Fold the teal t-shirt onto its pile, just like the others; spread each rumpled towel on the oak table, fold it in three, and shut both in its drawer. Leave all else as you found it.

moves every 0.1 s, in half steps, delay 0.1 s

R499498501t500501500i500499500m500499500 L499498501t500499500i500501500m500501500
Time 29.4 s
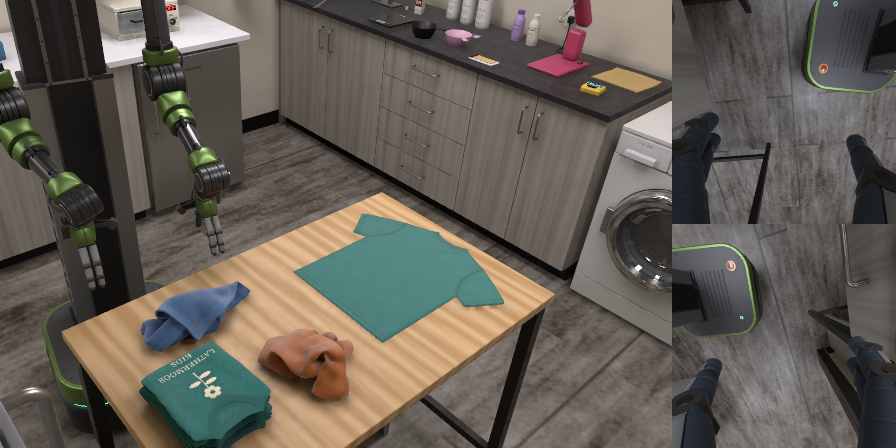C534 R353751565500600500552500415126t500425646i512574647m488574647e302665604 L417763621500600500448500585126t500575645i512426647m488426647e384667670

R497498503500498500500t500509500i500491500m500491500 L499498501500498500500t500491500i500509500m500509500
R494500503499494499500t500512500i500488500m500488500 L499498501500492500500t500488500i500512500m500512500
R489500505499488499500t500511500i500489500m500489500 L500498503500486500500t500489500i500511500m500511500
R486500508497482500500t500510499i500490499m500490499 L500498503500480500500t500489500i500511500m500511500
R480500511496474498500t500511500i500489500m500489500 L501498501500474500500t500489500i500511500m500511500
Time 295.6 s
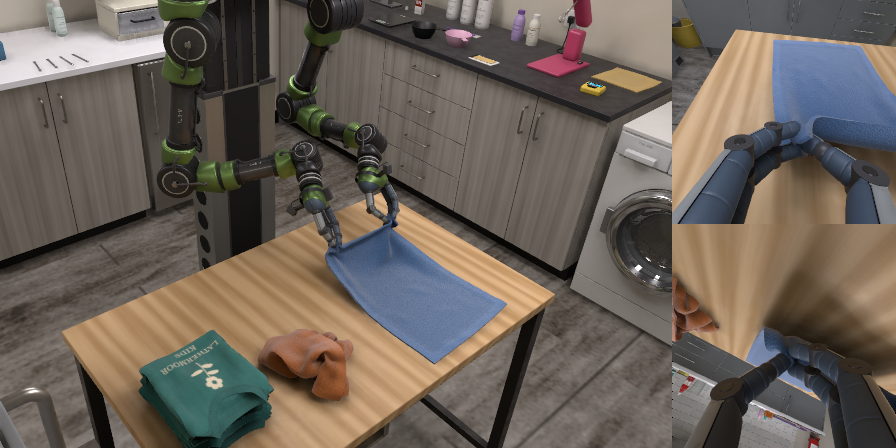C534 R504734579542578453527538588000t500498644i512514645m488510648e401711618 L545735615552563442426500433000t500523643i512508643m488510641e473703722

R443546563505500504500 L442546566
R445544559503500505500 L446542561504500502500
R449540554503500505500 L450538556504500502500
R457534547 L458534549504500502500
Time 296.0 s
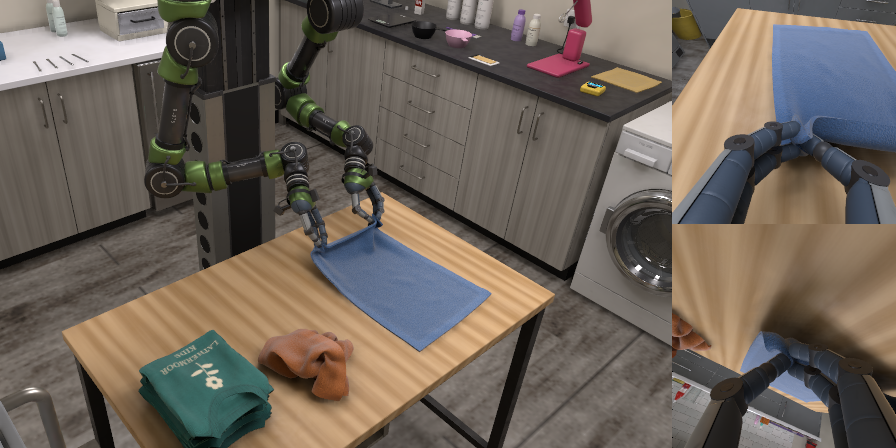C534 R495741589541579455526537589000t500498644i512514645m488510648e393709613 L535743625551565444426500433000t500523643i512508643m488510641e465696731

R462528541504500502500 L463530543504500502500
R471522533504500502500 L470524534
R477518524 L477518527
R486512516 L485512517501500502500
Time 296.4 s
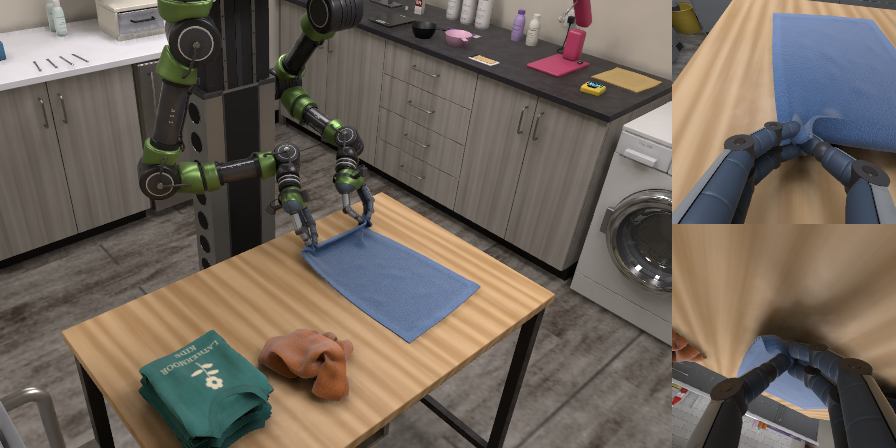C534 R489746596540580456526536589000t500498644i512514645m488510648e390708609 L530747632550566445426500433000t500523643i512508643m488510641e460690737

hold
hold
R498500501
hold
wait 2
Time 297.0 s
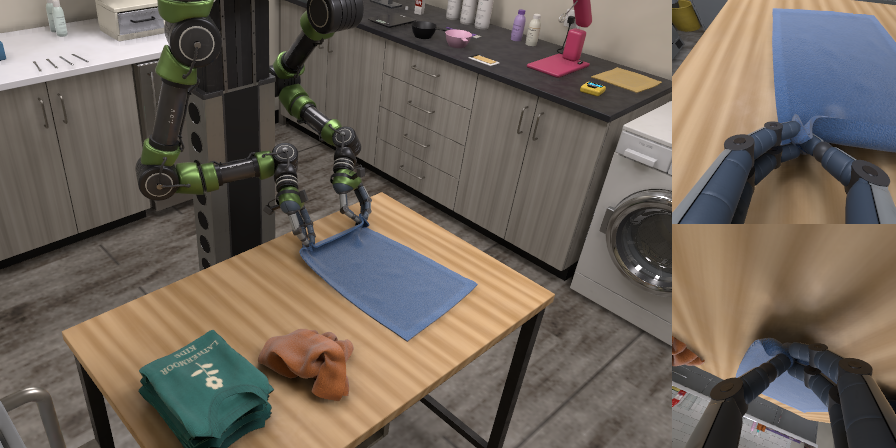C534 R488747597539581456526536590000t500498644i512514645m488510648e390708608 L528748633550567445426500433000t500523643i512508643m488510641e459689738

R500500500
R503502501 L502500499
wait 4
R500502500t500511494i500494498m500486494 L501502502t500476490i500511492m500508495
R498502501498498501500t500496499i500502500m500499497 Lt500487497i500493500m500490502
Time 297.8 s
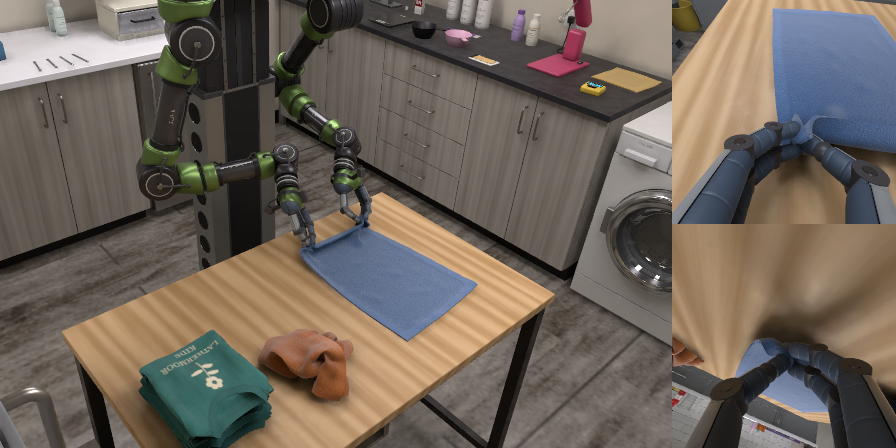C534 R488747597539581456526536590000t500498644i512514645m488510648e390708608 L528748633550567445426500433000t500523643i512508643m488510641e459689738

R497504502t500480501i500510501m500512499 L501504502t500500501i500478503m500473505
R493504504t500474501i500513501m500517499 L499504503501502502500t500506502i500473503m500468505
R492502505499498503500t500474501i500513501m500519500 Lt500510503i500470503m500468505
R490502507499496503500t500487500i500507500m500511500 L498502504t500507502
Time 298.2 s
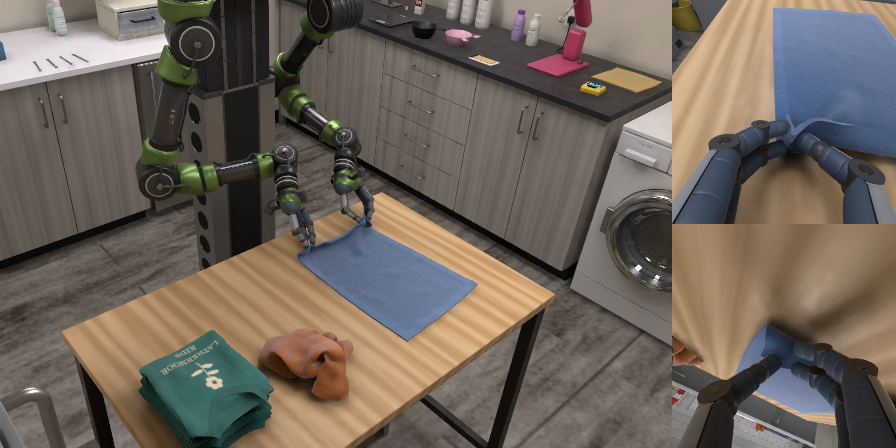C534 R488748598539581456525537590018t500484645i512521646m488517646e390708607 L529749633550567445426500433013t500522644i512492645m488491644e458689737

R489500509499496503500t500496500i500503500m500504500 L497500507502500503500i500489501m500490501
R488500510498494504500 L495500508i500497500m500498500
R484498513499492506500 L491496513506498506500
R480496513497490507500 L489494516508498509500
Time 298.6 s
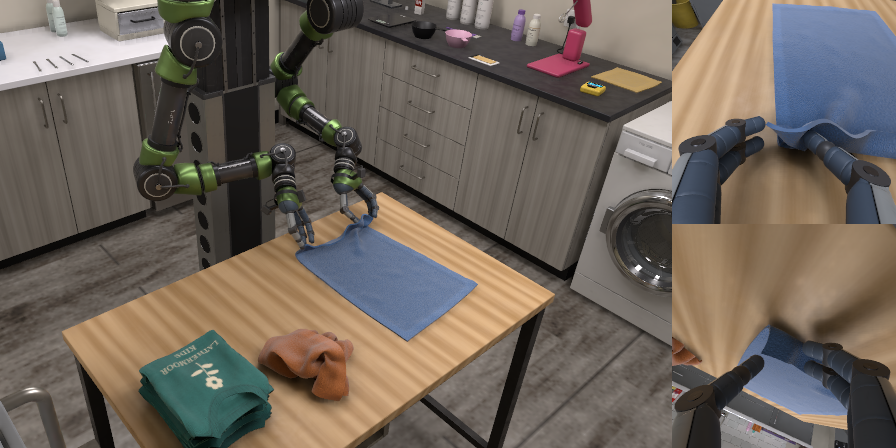C534 R486748599539581456523537590039t500471645i512527646m488528646e389707606 L528749634548568445425500434039t500529646i512472647m488472647e457689736

R476492515498490508500 L486492523509496511500
R475488516498490508500 L481490526508496512500
R476484515500488512500 L480486527509494513500
R478478514500486514500 L479480526508494516500
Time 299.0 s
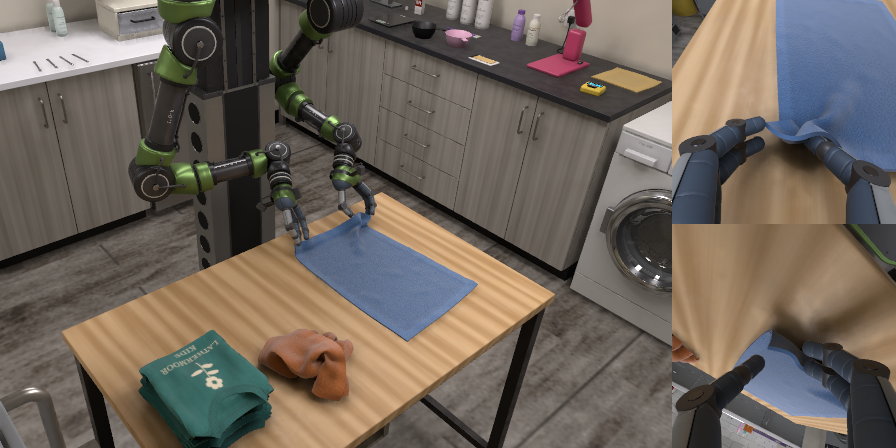C534 R483747601538582458516539591039t500471645i512527646m488528646e387706603 L526748637546573449426499432039t500529646i512473646m488473647e455687737

R483468511501484516500 L482468524508492516500
R487458509504482517500 L482460521508492516500
R493452504504482517500 L486452516507492515500
R497448499504482517500 L494448509503490512500
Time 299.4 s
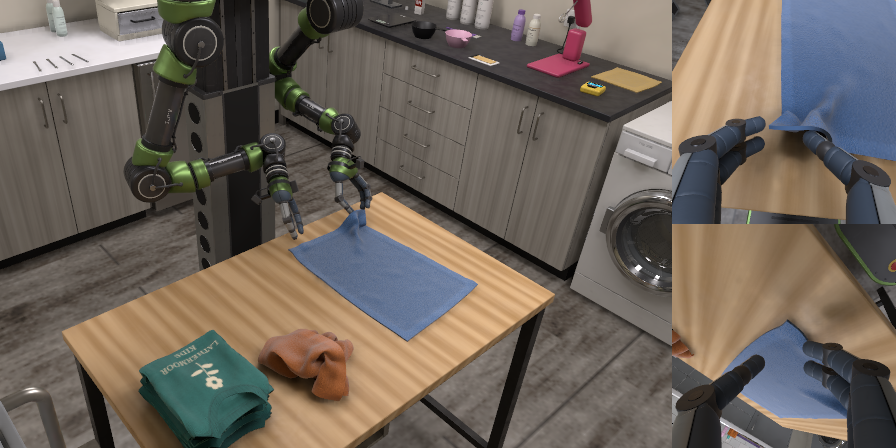C534 R479743603535585461505540592039t500471645i512527646m488528646e385705601 L523744641541579454429496430039t500529646i512473646m488473647e451684738

R504444495504482517500 L500444500501490509500
R508442490504482517500 L506444494498490508500
R511448488504484514500 L510448489497492507500
R513456487503486512500 L510458489496494505500
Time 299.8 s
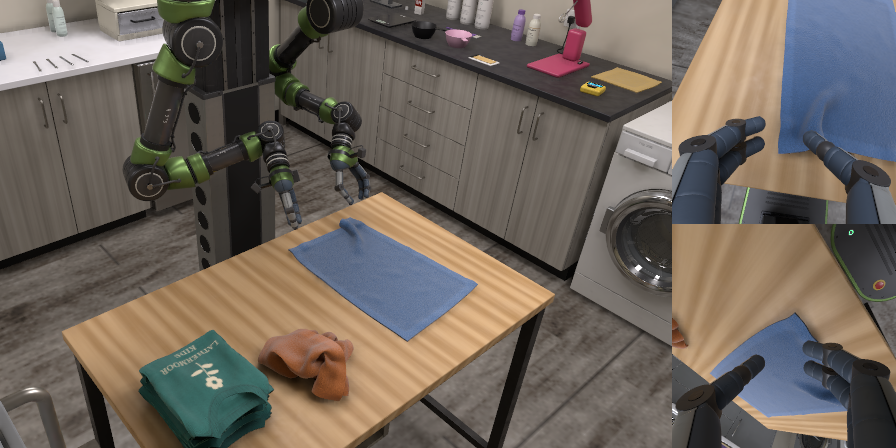C534 R479734603530589467493537593039t500471645i512527646m488528646e384705603 L522736642538582457433492426039t500529646i512473646m488473647e451683739

R511472491 L506472491
hold
hold
L502498499
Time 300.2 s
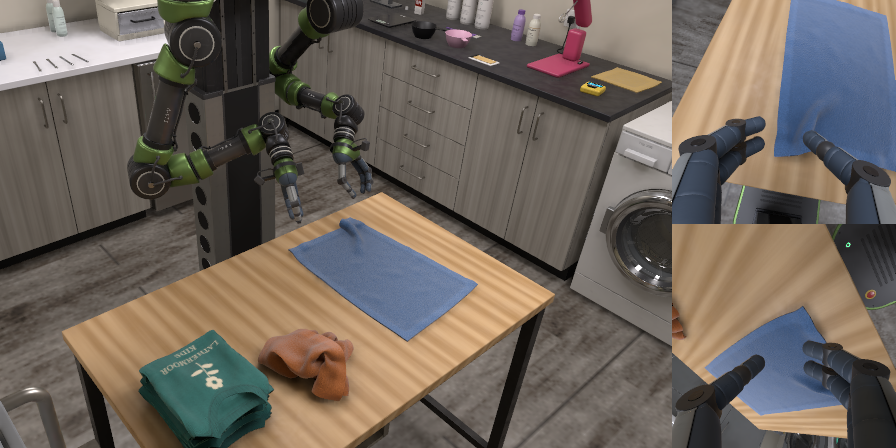C534 R481729601527591470485535592039t500471645i512527646m488528646e385706606 L523730641538582457435490424039t500529646i512473646m488473647e452684738

R500498500
hold
R502500499501498502500 L502500499501498502500
R504506495504490507500 L500504493501492509500
R505514490506482513500 L497510485502484518500
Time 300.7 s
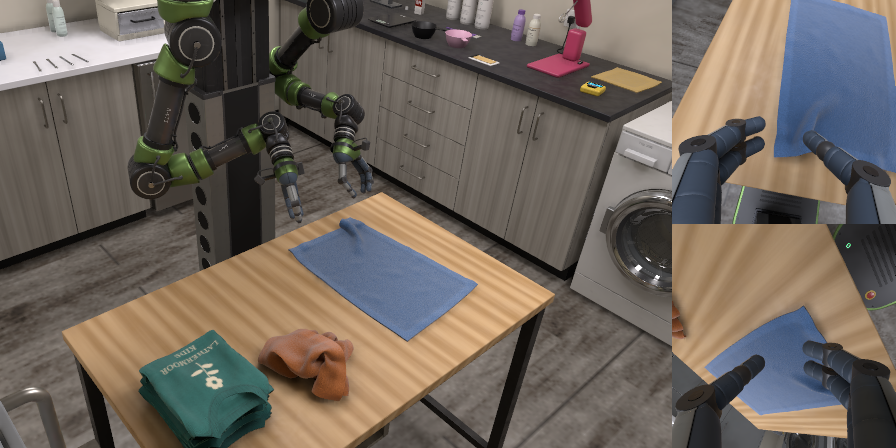C534 R481729601527592470484535592039t500471645i512527646m488528646e385706606 L523730641538582457436490424039t500529646i512473646m488473647e452684738

R507520486509474518500 L496514479503478527500
R511526484511470521500 L494518475505474533500
R512528485512468523500 L495522474504470536500
R512532485512466523500 L494524475504470536500
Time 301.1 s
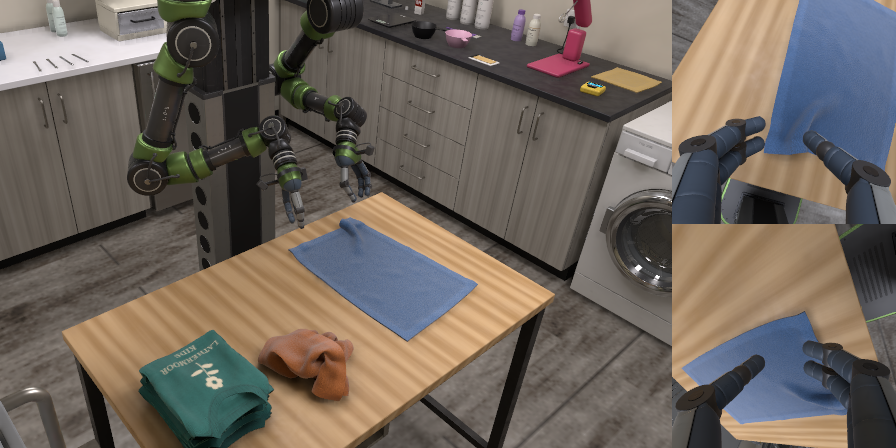C534 R482732599521595478469528591039t500471645i512527646m488528646e384706610 L522733638530588463447483417039t500529646i512473646m488473647e460688740

R512534485512464523500 L495526477504470536500
R511536488512464523500 L494528480504470536500
R511538491511466521500 L495532484505470533500
R509540492511468517500 L494534487502470529500
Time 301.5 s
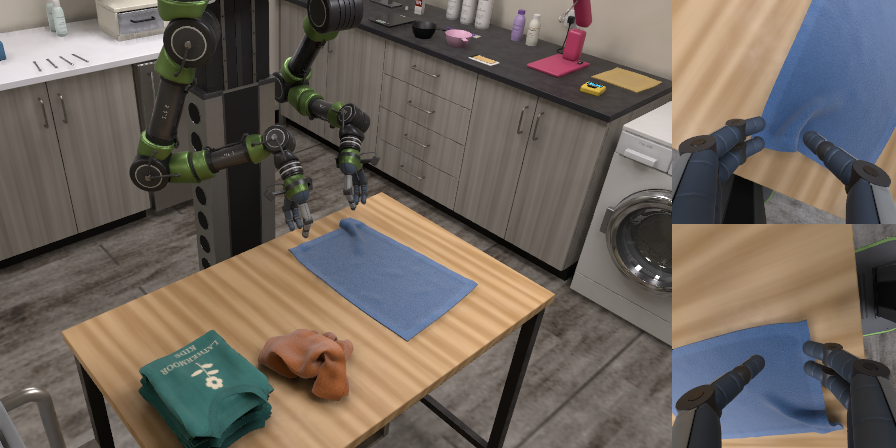C534 R484738598511599488449516584039t500471645i512527646m488528646e385707617 L521737634518593469466476409039t500529646i512473646m488473647e466693738

R509542492511468514500 L493538490503468527500
R507544493511468514500 L493538490503468527500
R508546495513470513500 L495540492503470527500
R507544496512472511500 L496540493502472525500
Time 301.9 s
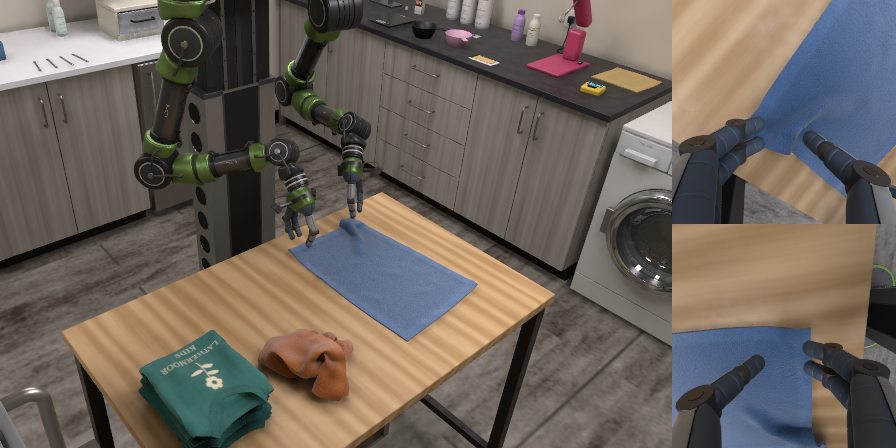C534 R485744597504600496434506575039t500471645i512527646m488528646e387707621 L520743633509596473486474404039t500529646i512473646m488473647e470695736

R505538497509476511500 L498534497501476521500
R503530498507482507500 L497528499501482513500
L498516501501488509500
L498510501
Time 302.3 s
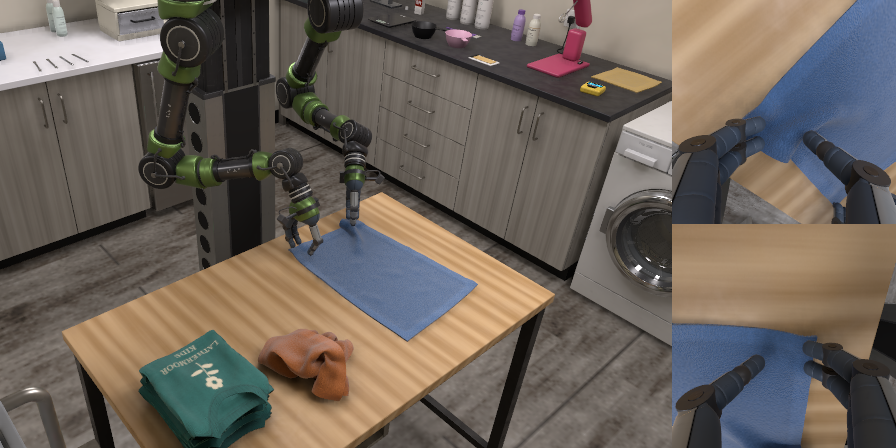C534 R486750596498600501425498566039t500471645i512527646m488528646e390708623 L520749632502597474501474403039t500529646i512473646m488473647e471696735

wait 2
R500500500
hold
R500502500
R501508502 L499506498
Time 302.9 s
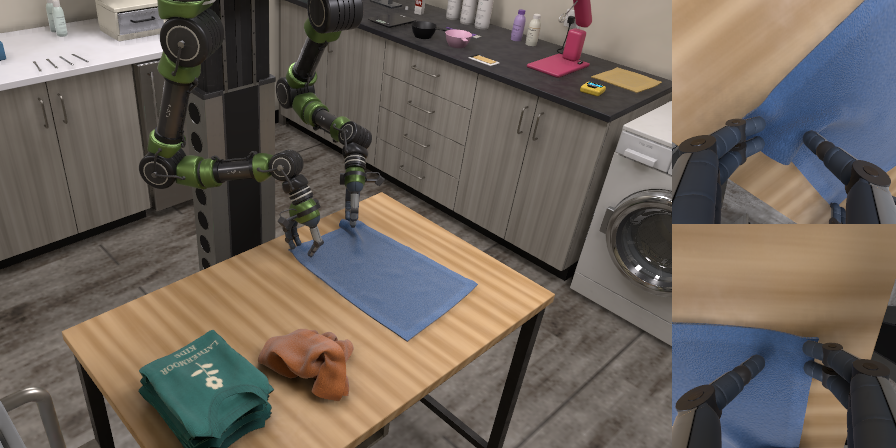C534 R486751596498600502424497565039t500471645i512527646m488528646e390708623 L520749632500597475503475403039t500529646i512473646m488473647e471697735

R501514502 L499512498
R501516502 L501516497
R501514502 L501514497
R500512500 L502512499
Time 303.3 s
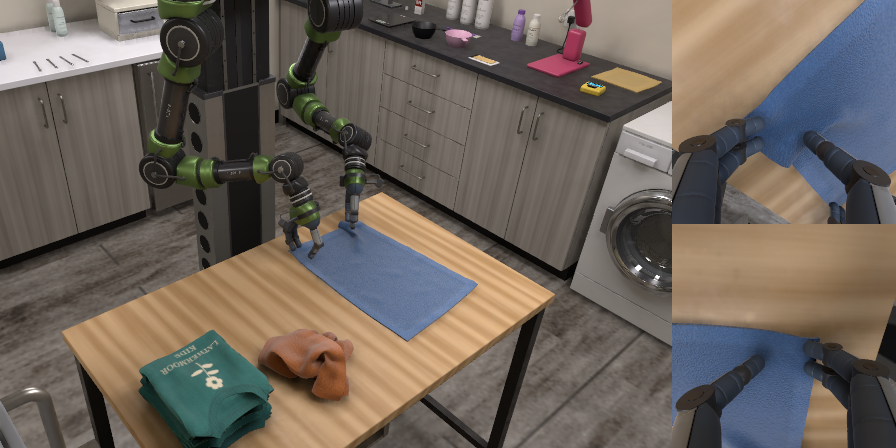C534 R486753596498600502424497565039t500471645i512527646m488528646e390708623 L520751632500597475503475403039t500529646i512473646m488473647e472697735

R500506500 L500508500
R498502501
hold
Rt500504500i500498500m500497500 L502504499502500499500i500499501
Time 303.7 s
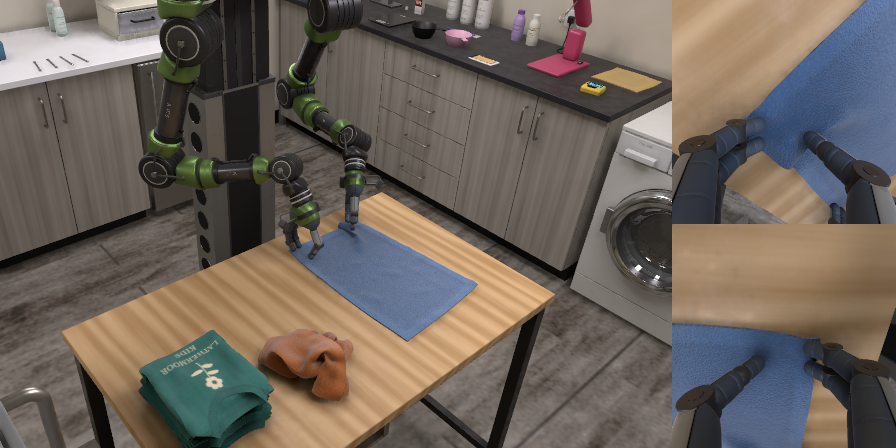C534 R486753596499600501424498565039t500472645i512528646m488527646e390708623 L520752632501597475503475403038t500529646i512474646m488474646e472697734

R499502498t500507498i500495499m500495499 L504504502m500499501
R496502498t500508498i500494499m500494499 L508502505504500500500
Rt500506499 L512504507m500498501
R495502496t500502500i500498500 L514504510504500500500i500497502m500497501
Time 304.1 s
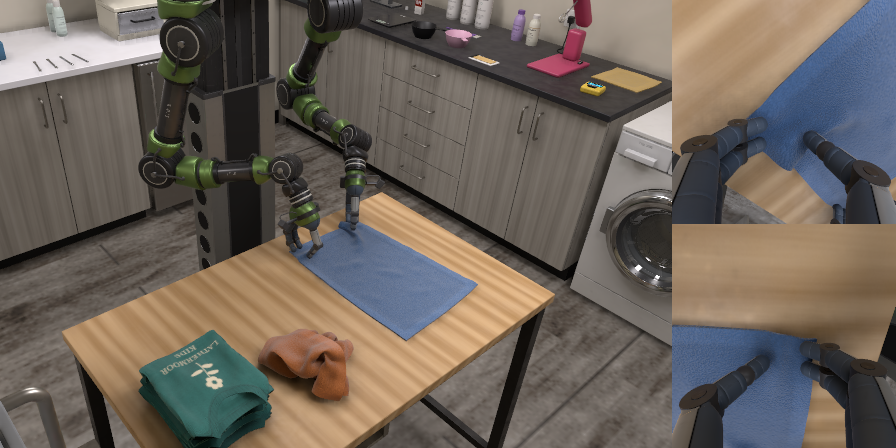C534 R486754596498600502424498565029t500477644i512523645m488523646e390708623 L520752632501597476503476403036t500529646i512475646m488475646e472697734

R495502496t500500501 L516504514504500500500i500496502
R494502494i500500501m500500501 L517504515504500500500m500496501
R494502494t500499501 L519506514504500500500i500495501
R494502494 L518506512504500500500i500494501m500495501
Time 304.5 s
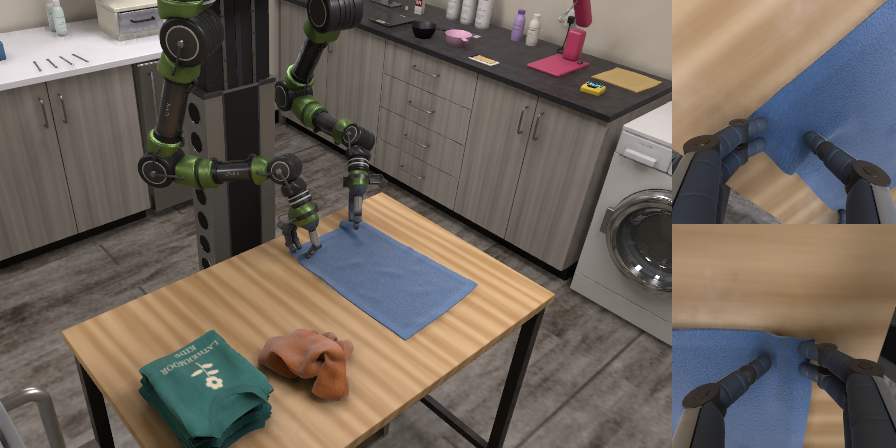C534 R485754596498600502424498565026t500478644i512522646m488522646e389708624 L522752634501598478503478402036t500529646i512476647m488475646e470698732

R495502496 L518506512506500501500i500493501
R495502496 L515506512506502501500m500495501
L511506510507502500500i500493501m500495501
L507506507512502500500m500495501
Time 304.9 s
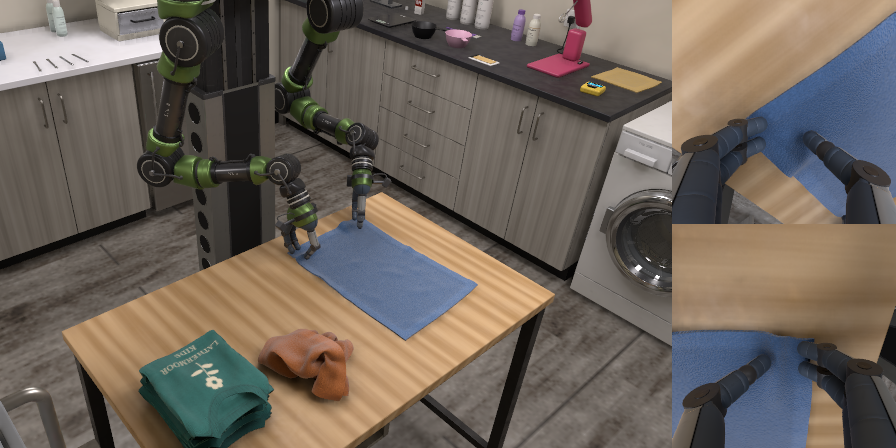C534 R484753595498600502424498565027t500478645i512522646m488522646e389708625 L525752636501598481503481402037t500529646i512475646m488474646e468698729

L505508504519500500500i500493502
R500504500 L506508501526500500500m500495501
L503506498529500500500i500493502m500495501
R500502500 L503506498526500500500m500495501
